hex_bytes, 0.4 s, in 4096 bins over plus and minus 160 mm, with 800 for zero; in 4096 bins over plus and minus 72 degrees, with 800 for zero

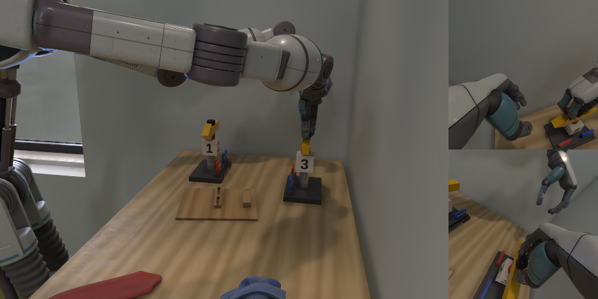R 271 337 1326, 0 100 0, 30 0 96, 35, tips 21 30 154, 34 86 155, 9 85 154. L 317 240 1513, -8 93 -36, -98 0 21, 41, tips 21 -28 153, 30 -88 154, 6 -89 154. Base. Camera 549, 0 29 96, 100 0 0

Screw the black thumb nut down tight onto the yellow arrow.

7F58098027FF7F34FCB51800800800800800800800800800800800800800800800A85800800800800800800800800800800800800
